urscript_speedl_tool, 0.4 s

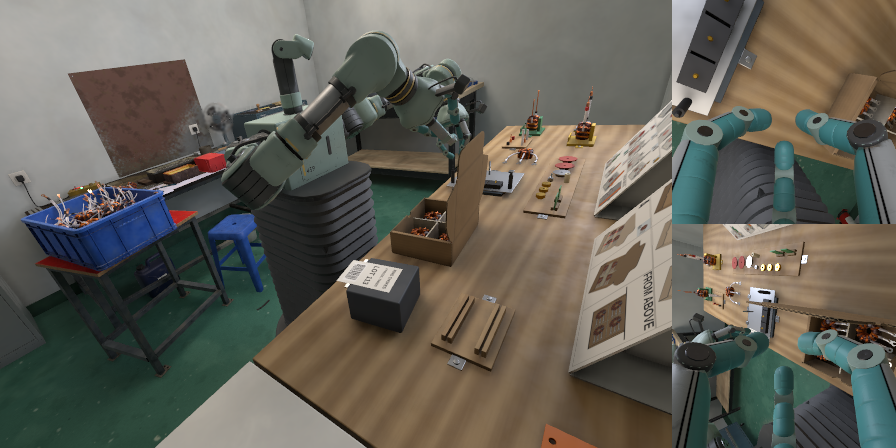R 206 164 673, 63 64 44, -62 76 -20, 29, tips 0 -23 146, 19 11 146, -19 11 146. L 338 320 989, 7 93 -35, 35 -35 -87, 25, tips 0 20 147, 18 -10 146, -18 -10 147. Base. Camera 472, -7 46 89, 99 16 0

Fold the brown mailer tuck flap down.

speedl(in_tool([0.020, -0.030, 0.049, 0.10, -0.14, -0.13]), a=5) # right
rq_move(203) # right
set_thumb([0.000, 0.000, 0.000]) # right
set_index([0.000, 0.000, 0.000]) # right
set_middle([0.000, 0.000, 0.000]) # right
speedl(in_tool([0.001, 0.000, 0.000, 0.00, 0.00, 0.00]), a=5) # left
rq_move(209) # left
set_thumb([0.000, 0.000, 0.000]) # left
set_index([0.000, 0.000, 0.000]) # left
set_middle([0.000, 0.000, 0.000]) # left
set_base([0.000, 0.000, 0.000])
